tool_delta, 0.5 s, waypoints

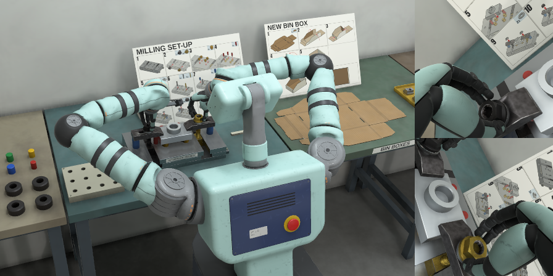R 12 1004 1461, 1 100 1, -77 0 64, 30, tips 13 18 105, 20 60 105, 5 60 105. L -152 1005 1402, 1 100 0, 49 -1 -87, 30, tips 13 -17 105, 20 -60 106, 6 -60 106. Base. Camera 1135, 2 60 80, 100 -4 0

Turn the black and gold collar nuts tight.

R498501501499501468480t501511498i499494499m500494499 L500499500501499466480t501492499i499505499m499504499 B500500500
